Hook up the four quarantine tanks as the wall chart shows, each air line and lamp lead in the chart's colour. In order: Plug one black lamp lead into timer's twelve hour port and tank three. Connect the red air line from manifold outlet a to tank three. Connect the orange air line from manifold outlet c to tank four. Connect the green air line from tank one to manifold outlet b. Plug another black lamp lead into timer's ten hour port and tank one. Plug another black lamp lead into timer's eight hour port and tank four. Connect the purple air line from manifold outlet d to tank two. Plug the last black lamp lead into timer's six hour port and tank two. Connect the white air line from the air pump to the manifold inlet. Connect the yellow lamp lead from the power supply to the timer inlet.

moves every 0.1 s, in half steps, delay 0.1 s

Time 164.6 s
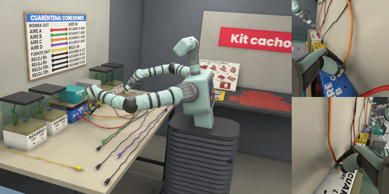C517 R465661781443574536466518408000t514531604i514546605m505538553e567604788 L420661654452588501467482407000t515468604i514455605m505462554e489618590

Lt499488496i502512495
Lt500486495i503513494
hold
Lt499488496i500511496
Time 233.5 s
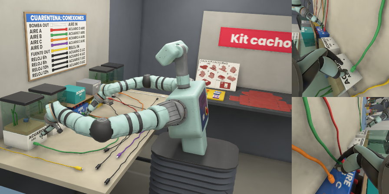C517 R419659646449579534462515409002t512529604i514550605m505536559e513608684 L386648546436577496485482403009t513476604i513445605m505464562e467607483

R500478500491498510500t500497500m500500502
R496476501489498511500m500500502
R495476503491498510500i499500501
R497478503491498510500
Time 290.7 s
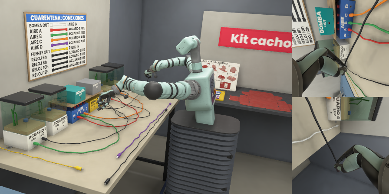C517 R518633815523571567405500533000t513532604i513548604m506537556e598591808 L446632609476571434594500467000t513470604i514453605m506463556e517592567

hold
hold
Re496500501 Le496528501
hold
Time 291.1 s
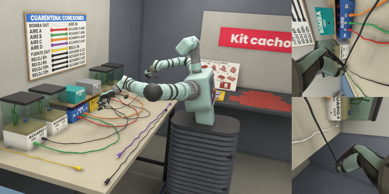C517 R518632815523571567405500533000t513532604i513548604m506537556e598590808 L446632609476571434594500467000t513470604i514453605m506463556e517594566

Lt500497499
Lt500497500
R503498503 L503496505
R503498511 L503496513
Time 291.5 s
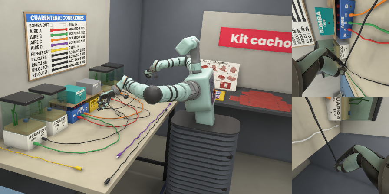C517 R518633815523571567405500533000t513532604i513548604m506537556e598590808 L446632609476571434594500467000t513470604i514453605m506463556e516595566

R502498523 L503498526
R502502540 L506502547
R495512540 L507510566
R477532515 L505522580
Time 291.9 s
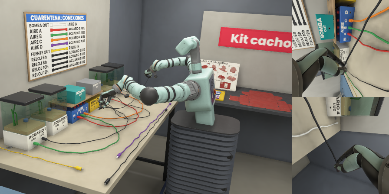C517 R518634822523571567406500533000t513532604i513548604m506537556e600591808 L447633619476571434594500467000t513469604i514453605m506463556e510600572

R462542486500494500500 L504534584500504500500
R461534469500482500500 L503534582500514500500
R469522463499472502500 L506526572500522500500
R478512465499468502500 L508516556502530501500
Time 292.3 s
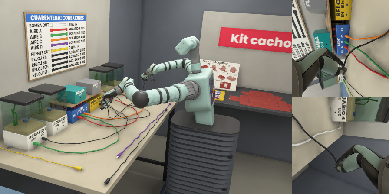C517 R509642817515571569402500521000t513532604i513548605m506537556e594596808 L447641637471571436591500458000t513469604i514453605m506463556e501608584

R483506471499466502500t500504499i500496499 L508510546502536501500
R484506475499466502500i501496499 L506508539502536501500t501496498i501504499
R481508476498466499500t501505498i501495498m500500499 L504510538502536499500t501495498i501505499
R481508478498466499500t501506498i501494498m500500498 L504510538502536499500t501494498i501506498m500500499
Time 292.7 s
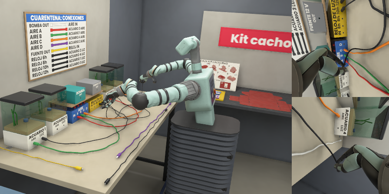C517 R504645812497572570400500496000t513532604i514548605m506537556e596597809 L447644647455571446577500436000t513469604i514453605m506463556e502611584

R483506479498466501500t501507498i501493498 L505506536502536501500t500494498i501507498m500500498
R483504477498466501500m500500498 L505506536501536498500t500493498i501508497
R483504477500468500500 L503506536501536498500m500500498e505498497
R483506477500468500500t500508497i501493497 L503506536502536499500e504498499
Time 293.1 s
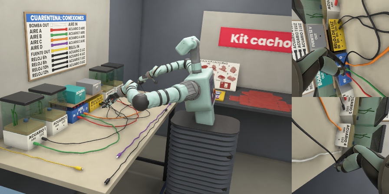C517 R499647807480572566404500471000t513532604i514547605m506537554e598596809 L447646657443572461556500417000t513469604i514454605m506463554e503611583

R481506476498466499500t500505498i500495498m500500499 L504506538502536499500t500492497m500499498e501498498
R481506476498466499500t501506498i501495498 L502508538502536499500e498504501
R480504480498466499500t501507498i501493498 L500504537502536501500
R481502478498466499500t500504499i500496499 L502504538500536500500
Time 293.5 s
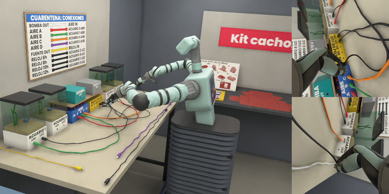C517 R494649802464573558415500447000t513532604i514547605m506537553e597596809 L447648666435573478532500405000t513469604i514454605m506462553e503611583

R481502476498468499500t500505499m500500501 L503504536501536498500
R483502477498468499500t500503499i500498499 L503502536501536498500
R481502478500466500500m500500502 L502502538501536498500
R479502480500466500500m500500502 L500502537501536498500
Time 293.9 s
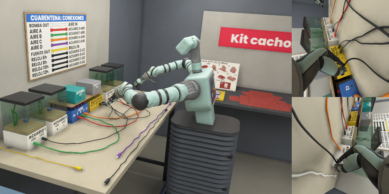C517 R489650797451574547431500427000t513532604i513548605m506537554e594595808 L448649675432573496505499400000t512469604i514454605m506462553e501611585

R480502482500468500500m500500502 L500502537501536498500
R479504484500468500500 L500502537501536498500
R479508486500470500500e468528496 L497504534501534498500
R480510490500472500500t501504499i501496499e472536495 L492508531500530500500
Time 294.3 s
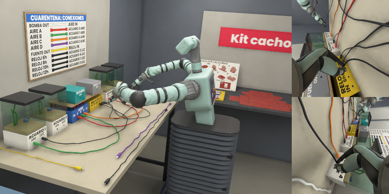C517 R483652793442574534450500413000t513532604i513548605m506537556e589597807 L447651684435574514478499402000t512469604i514454605m506462553e498609590

R481512493500476500500t501505499i501495499 L490512528502528501500
R483516495500480500500t501506498i501494498m500500499 L487518525502524501500
R484520498500484500500t501507498i501493498 L484524523500518500500
R483520502500490500500t501508497i501492497m500500498 L481524516500510500500
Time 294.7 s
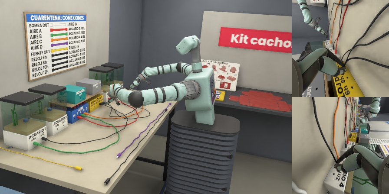C517 R479656792437574523465500406000t513533604i514547605m506537555e584606806 L443655691438574526461500408000t512469604i514454605m506462553e496613596

R485516502t500507498i501493498 L485520508
R490510499t500504499i500497499 L493512504
R496504499t500503499m500500501 L498504501t501495499i501505499
L500500500t501498500i500502500m500501501
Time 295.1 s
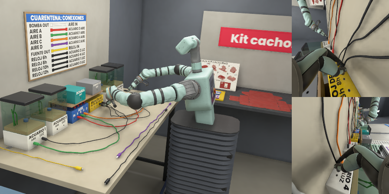C517 R476659793437574522466500406000t513532604i513548605m506537554e581609805 L441659693439574527460500408000t512469604i514454605m506462553e496616599

Rm500500502 Li500503499m500501502
Lt501496499m500501503
R502496499500498500500 Li501504499
hold
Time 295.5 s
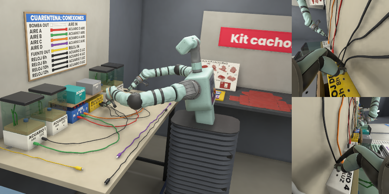C517 R476659793437574522467500406000t513532604i513548605m506537556e581609805 L441659693439574527460500408000t512469604i514453605m506463555e496616600

hold
hold
R497500503 L495498497
R494504509 L489498495
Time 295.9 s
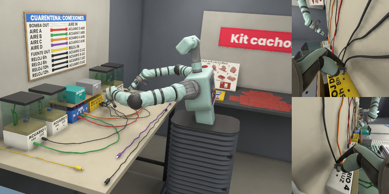C517 R476660793437574522467500406000t513532604i513548605m506537556e580610805 L440659692439574527460500408000t512469604i514454605m506463556e496616600

R489506510 L485498496
R488504507 L482498499
R491500504 L487498501
R493496502 L495496503
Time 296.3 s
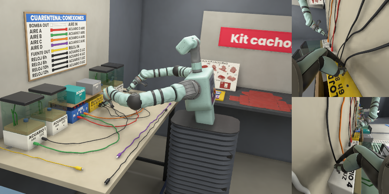C517 R473661795437575522467500405000t513532604i513548605m506537556e577612803 L436660692439575527460500408000t512469604i514454605m506463556e495617602

R494494500 L498496501
R494494500500502500500 L497496503
R495494497499510496500 L498498506499490502500
R493494494500516494500m499499501 L502500507501482504500
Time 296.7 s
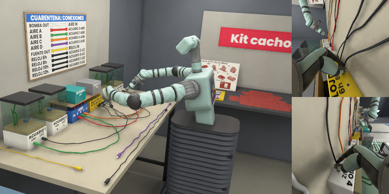C517 R471661796439576523464500407000t513532604i513547605m506537556e576612803 L435660693438574525463500407000t512469604i514454605m506463556e495617603

R493494496499510496500t500505499 L502498507503478505500e495480505
R492494498i501496499 L500498508501480502500
R496498501t500507498i501495499m500501499 L498498508501488502500
Ri501494498m500501498 L497500505t500495498i500505498m500500501
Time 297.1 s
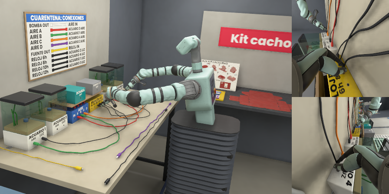C517 R470660795441577526460500408000t514532605i514548605m505537557e574610802 L435660695433572517475500403000t513469604i514454605m506463556e494614604

Rt500508497i501492497 Lt500494498i500506498
Rt500509497i501491497m500500498 Lt501493498i501506498m500500499
Rm500500498 Lt501491498i501507498
Li501508497m500500498
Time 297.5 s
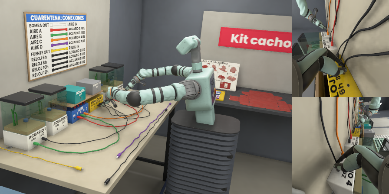C517 R470661795441577526460500408000t514533604i514547605m505537554e574610802 L435660695433572517476500403000t513469604i514454605m506463555e494614604

Rt500510497 Lt501490497i501509496m500500498
R498498501t500511496i502490496m500500499 L497502497t501489496i502510496
R499498504 L497504497t501488496m500499498
hold
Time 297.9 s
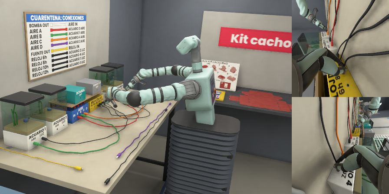C517 R470660795441577526460500408000t514533604i515547605m505538553e574610802 L435660695433572517476500403000t513469604i514454605m506463553e494614604

R498500501
R495500503 L496500499
R493500504 L494500500
R491500504 L492500500
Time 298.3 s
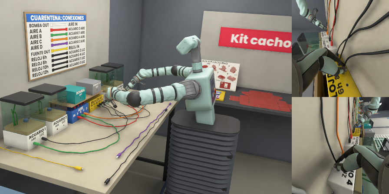C517 R470661796442577525460500408000t515533604i515547605m505538553e574611802 L435661695433572517475500403000t513469604i515454605m506462553e494614604

R488500505 L487500501
R486498505 L487502503
R486498507 L485502502
R484500506 L483502502
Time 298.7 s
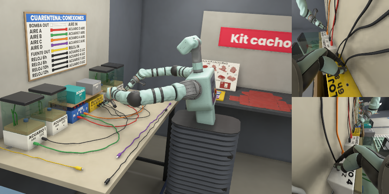C517 R469660796441577525460500408000t515533604i515547605m505537553e572612801 L434661695433572517475500403000t514469604i515454605m506462553e494615606

R486502505 L483502502
R488500507 L487500501
R486502507 L485500502
R486502507
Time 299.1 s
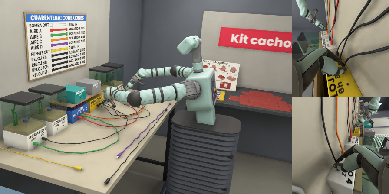C517 R468661796442577525461500408000t515532604i515547605m505537553e571612800 L433661696433572517475500403000t514469604i515454605m506462553e494615606

hold
R486502507
hold
R486502507500502500500 Lt500489496
R493502504t498506498i499494498m500500502 L490502499t500493498i500506498m500501502
R499502502t498498500i499501500m500499506e503492505 L497502497t499501499i499498499m500502506
R504502499t498493500i498507500 L503502495t499506500i498492500m500501506
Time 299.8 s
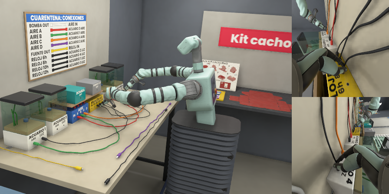C517 R469661796442577525460500408000t515532604i515547605m505537554e572611801 L433661695433572517475500403000t514469604i515454605m506463554e494615606

R509498498t498492500i498508501 L508500494t499507500i498491500m500501507
R511488497t499493500i498508501m500500502 L512490493t500506501i498492501m500500502
R516474496500502500500t500497500i499504500m500500502 L515476490500500500500m500500502
R522462496500508500500t500499500i500501500 L518458478500496500500t500501500i499499500m500500502
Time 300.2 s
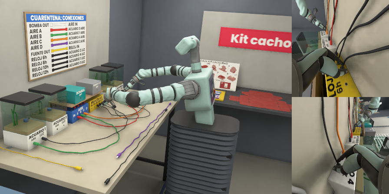C517 R469660796442577526460500408009t513524604i513555606m505536559e575608803 L434660695433572517476500403008t513476604i513445605m506464560e494613603

R528456497499516498500i500499500m500500502 L521450466499492498500i500501500
R528458497497524495500m500500502 L517454453500482494500
R529466500497530495500 L511464443500472492500
R531472502495532495500 L510474440498468491500
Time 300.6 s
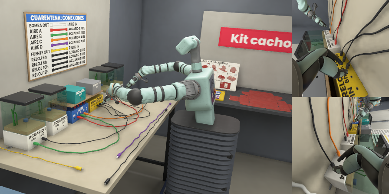C517 R475652796448579533447500415009t513524604i513555605m505536561e581597805 L438651686433574510486501401009t513476604i513445606m506464562e497607594

R534476503496534493500e513446499 L508478438498466491500
R538480506496534493500e513448497 L506482438501466490500
R537482508493534494500 L504486437501466490500
R537486508493534496500 L503488436500466492500
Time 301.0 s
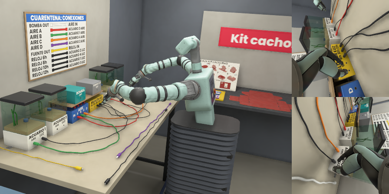C517 R483648798461582542427501432009t513524604i513555605m505536562e586586805 L439647672439579493512501401009t513476604i513446606m506464562e500603586

R539490508493536496500 L503492436502466492500
R539492510493536494500 L501492436503466490500
R537492510493534496500 L501492436503466490500e516480477
R536494512495534497500 L503494436503466490500
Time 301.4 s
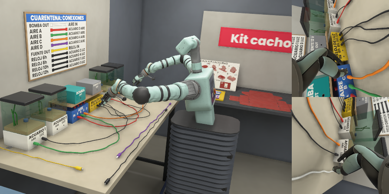C517 R492646800476585546411500454009t513524604i513555605m505536562e592584806 L439646657448583480537500407009t513476604i513446606m506464562e505599579

R538496512495536497500 L503496436504466493500
R538498512492536498500 L501500436504468493500
R538498512492534498500 L501500434504468493500
R538500512494534498500 L501500434504466493500
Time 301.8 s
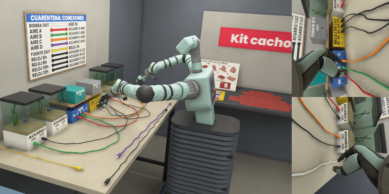C517 R500646803490588547402500479009t513524604i513555605m505536562e596584807 L439646643459586470559500419009t513476604i513446606m506464562e509596573

R538502512494534498500 L501500434506466493500
R538504512492534500500 L503502436506466493500
R536506512492534500500 L502506438506468493500
R534506511494530498500 L501506442505470495500
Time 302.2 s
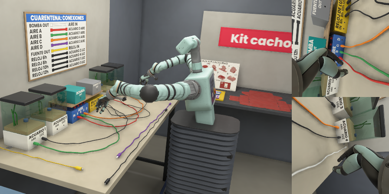C517 R509647806502590543400500505009t513524604i513555605m505536562e599583807 L440647628472590466578500437009t513476604i513446606m506464562e514594569

R530506510496526499500 L501504449505474497500
R527506509496524501500 L501504457505478497500
R523506506496520501500 L502504463505480497500
R517504505496516501500 L502504469502484499500
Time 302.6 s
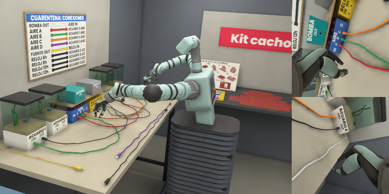C517 R515649808510592538403500525009t513524604i513555605m505536562e601583807 L440649617482592465589500453009t513476604i513446606m506464562e517593566

R513502506498512499500 L502502478502488499500
R509500505500508500500 L502500484502492499500
R508500502500504500500 L503500490500494500500
R504498499500502500500
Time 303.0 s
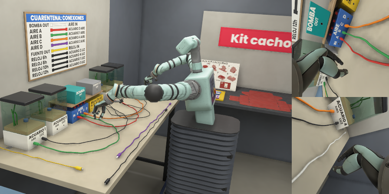C517 R518650809512593536405500532009t513524604i513555605m505536562e602584807 L440650613486593466592500461009t513476604i513446606m506464562e518592565

R502498499 L502496499500500500500
hold
hold
L502498501
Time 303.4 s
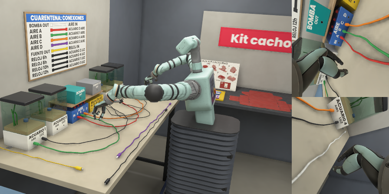C517 R518651809513592536406500533009t513524604i513555605m505536562e602584807 L440650612486593465592500462009t513476604i513446606m506464562e518592565

hold
B498502500
B492507500
L503496497 B484513500
B476520500
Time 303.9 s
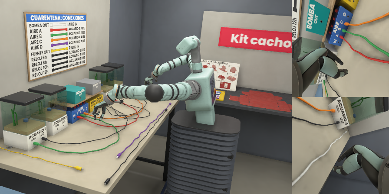C517 R520651806513593535406501533009t513524604i513555605m505536562e605584803 L442651609486593465592499462009t513476604i513446606m506464562e520592561

B468527500
B462533500
B457537500
B453540500
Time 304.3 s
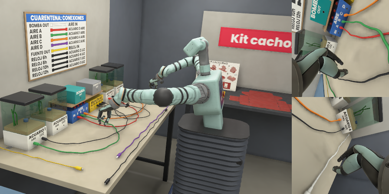C517 R531650786513593536406500533009t513524604i513555605m505536562e615583784 L453650590486593465592500462009t513476604i513446606m506464562e531592543

B451541500
B450542500
B451542500
B454539500
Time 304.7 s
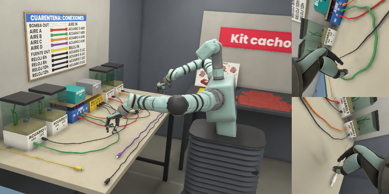C517 R546650762513592536406500533009t513524604i513555605m505536562e629584760 L468650565486593465592500462009t513476604i513446606m506464562e545592518

B459535500
B464531500
B470525500
B478519500
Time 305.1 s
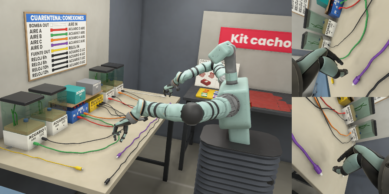C517 R556650743513592536406500533009t513524604i513555605m505536562e640584741 L478651546486593466592500462009t513476604i513446606m506464562e556593500

B486512500
hold
hold
hold
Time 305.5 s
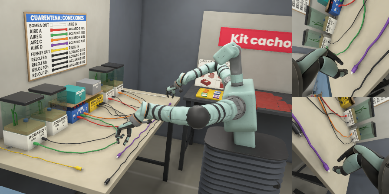C517 R558651739513592536406500533009t513524604i513555605m505536562e642584737 L481650542486593466592500462009t513476604i513446606m506464562e558593496

hold
hold
hold
hold
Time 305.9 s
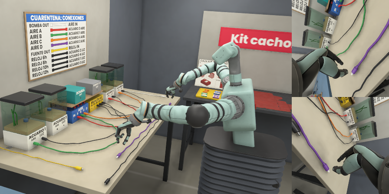C517 R559650739513592536406500533009t513524604i513555605m505536562e642584737 L481650542486593465592500462009t513476604i513446606m506464562e558592496

hold
hold
hold
hold
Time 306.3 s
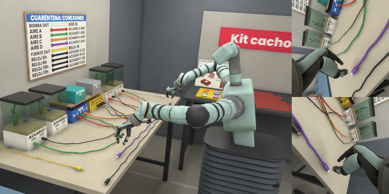C517 R558651739513592536406500533009t513524604i513555605m505536562e642584737 L481650543486593465592500462009t513476604i513446606m506464562e558592496

hold
hold
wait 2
R502500499502500499500 L502500501498500501500
R502504499507500498500 L502504501493500502500
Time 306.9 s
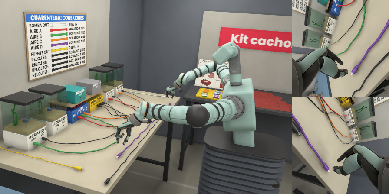C517 R558651739513592536406500533009t513524604i513555605m505536562e642584737 L481650543486593465592500462009t513476604i513446606m506464562e558593496

R501512498511500497500 L504510501488502505500
R499518496516500496500 L504516501485504508500
R500518494518498494500 L503520503483504508500
R501518496518498494500 L503520503481502507500
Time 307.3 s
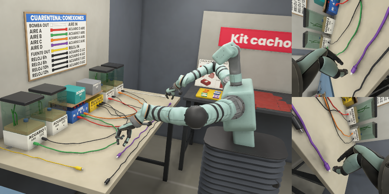C517 R558654739516588545405500533009t513524604i513555605m505536562e637586737 L481654543481588457592500460009t513476604i513446606m506464562e556595497

R503520497518500494500 L504518501481502507500
R501518496518500494500 L504516501483502508500
R501514498516500496500 L504516501486502507500
R502514499514500495500 L503514503488502507500
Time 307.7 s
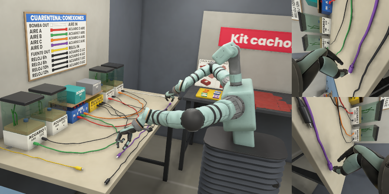C517 R558658739519580556405500532009t513524604i513555605m505536562e632589737 L481658543475581446591500458009t513476604i513446606m506464562e554599499

R503514497512500495500 L502512501488502507500
R501512498509500496500 L502512501490502506500
R501514498506500500500 L502514501493502502500
R502518499 L502516501
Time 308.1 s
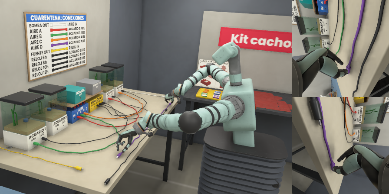C517 R558662739521575563405500532009t513524604i513555605m505536562e628592737 L481661543471575440590500457009t513476604i513446606m506464562e552602500

R502516499 L502516501
R502512501t500503500i500497500 L502512499t500498500i500503500
R502506501t500503499i500496499 L502506499t500497499i500504499
Rt500508498i501492498m500500499 L502502501t500493498i501508497m500499498
